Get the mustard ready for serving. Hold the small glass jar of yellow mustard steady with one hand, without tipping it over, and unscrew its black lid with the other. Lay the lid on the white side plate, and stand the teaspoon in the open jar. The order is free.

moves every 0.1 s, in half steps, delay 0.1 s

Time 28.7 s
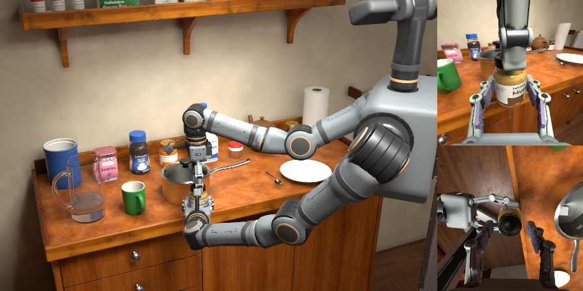C523 R482692613500600500481500598068e561648594 L483707612497509600600500503058e548667517

R502500499
R502502499502500501460
R502502499502500501460
R502498499500500500460
hold
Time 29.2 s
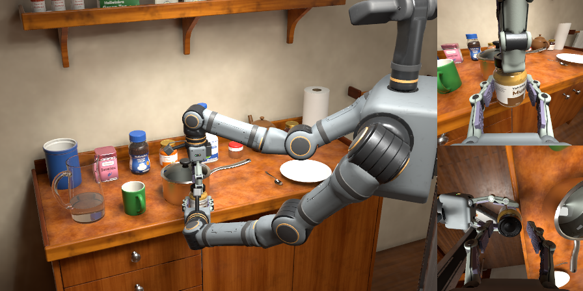C523 R482692613500600501481499598063e561648594 L483707612497509600600500503058e548667517

R504496499499500502460
R504498499499500502460
R504498499500500500490
R504498499500500500490
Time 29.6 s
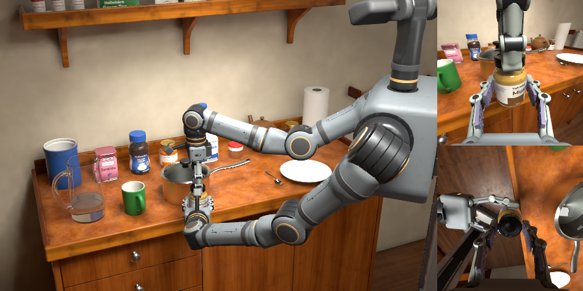C523 R482692613499600500481500598049e562648595 L483707612497509600600500503058e548667517

R502498499502496501490
R502498499502478501500
R504498499502450501500
R504498499502414501500
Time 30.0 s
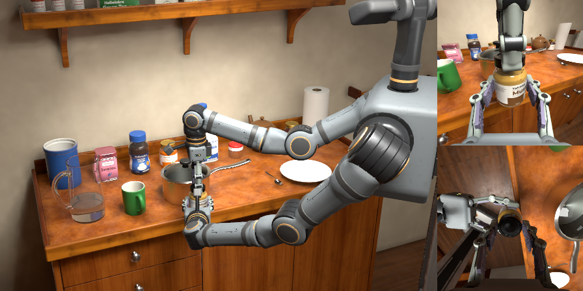C523 R482692613500600500476500597049e561648594 L482708612495509599600500505058e549667517

R504498499502390501500
R504498499502376501500
R502498499502372501500
R502498501502372501500
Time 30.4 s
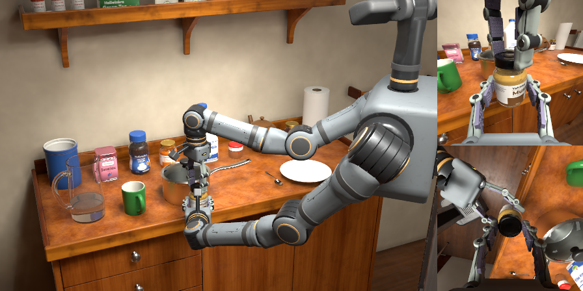C523 R482692612500600500422500562049e562648594 L483708612496509600600500504058e548667517

R502498501502372501500
R502498501502372501500
R502498501501374502500
R502498501501374502500
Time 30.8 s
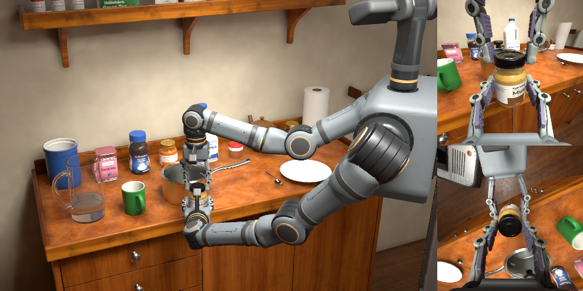C523 R483692612500600500401500489049e561648594 L482708612496509599600500504058e548667517

R502498501501374502500
R500498500501372502500
R500498500501372502500
R500498500501372502500
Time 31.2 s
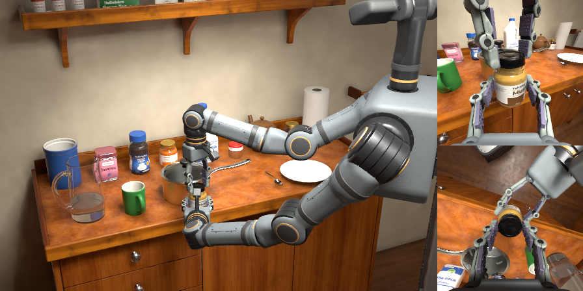C523 R483692613500600500445500416049e562648594 L482708612496510599600499504058e548667517

R500498500501372502500
R500500500501372502500
R501500498499374502500
R501500498499374502500
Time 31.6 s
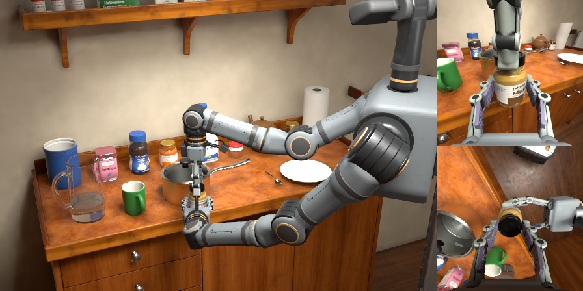C523 R483692613500600500520500402049e562648594 L482708612496510599600499504058e548667517

R501500498499374502500 L509492498
R501500498499372502500
R501500496499372502500
R501500496500372500500
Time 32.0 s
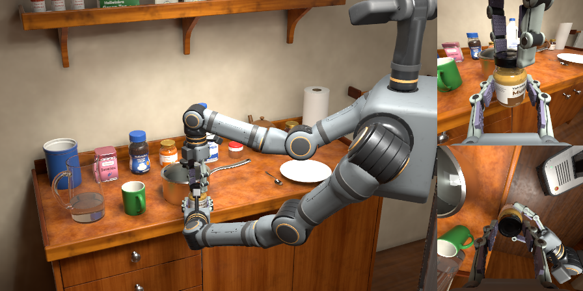C523 R483692613500600500583500444049e562648595 L482708612496509599600499504058e548667517

R501500496502372501500
R501500496500372500500
R501500496500372500500
R501500496500372500500
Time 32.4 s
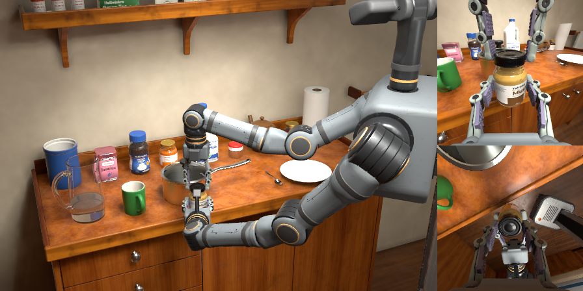C523 R483692613500600500600500509049e561648595 L483708612496509600600499504058e548667516

R503500497500378500500
R503500497500398500500
R503500497500426500500
R503496497500458500500
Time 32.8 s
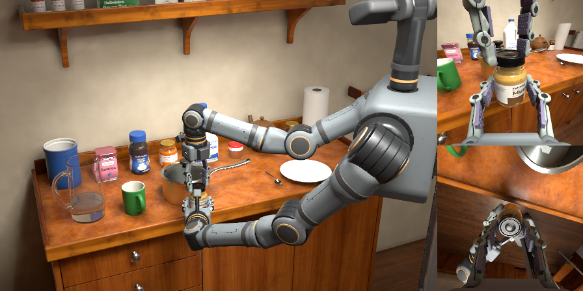C523 R482692613500600500570500571049e561648595 L483708612496509600600499504058e548667517

R503492497
R503486497
R503482497
R503484497499500502500
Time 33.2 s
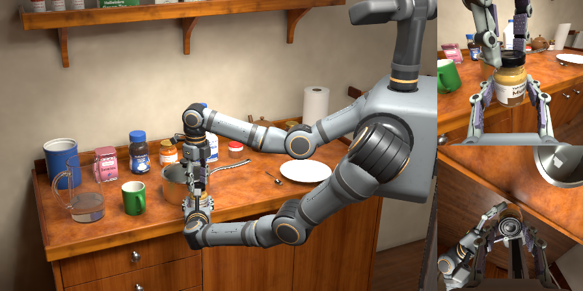C523 R482690613500600500561500579049e561647595 L483707612497509600600500503058e548667517

hold
hold
hold
R504488501
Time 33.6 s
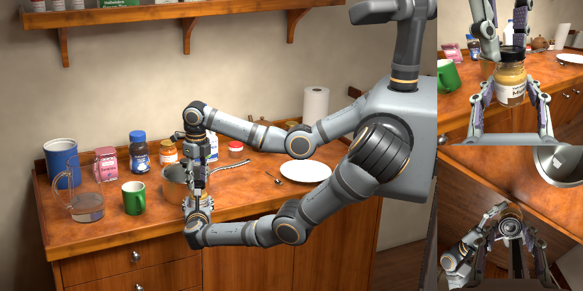C523 R482689613499600500561500580049e561647594 L483707612497509600600500503058e548667517

R506478508499502502500
R512466531501506504500
R521464558500512508500
R533466589499518512500
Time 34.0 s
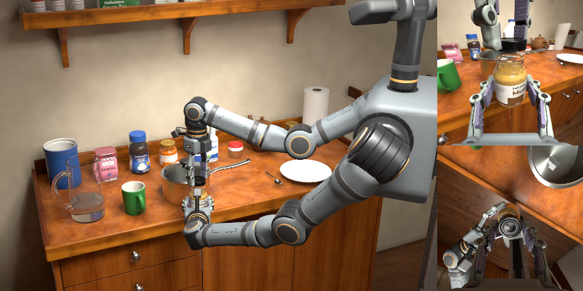C523 R484684619496600500564503577049e562648597 L483707612497509600600500503058e548667517

R543476608498522514500
R558494615496522513500
R570510612497520512500
R581526601496518507500
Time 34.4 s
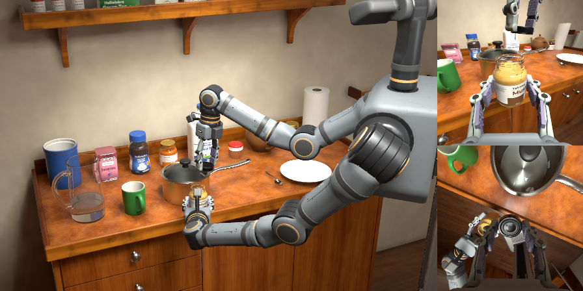C523 R494684639487599499573510568049e570655609 L483708612497509600600500503058e548667517

R586538590497514503500
R593548581496512499500
R597552576497510497500
R602552573497510497500
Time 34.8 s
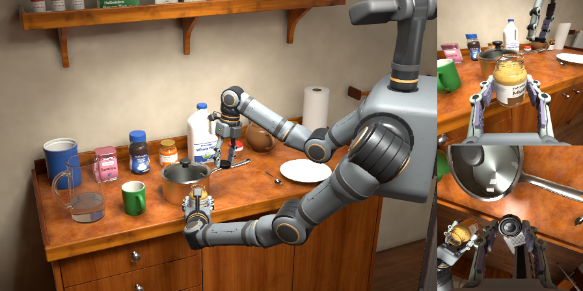C523 R508691653487599498577512562049e585663621 L483707612497509600600500503058e548667517

R603548569497510495500
R607544569497510495500
R607538569500510494500
R608532571500510494500
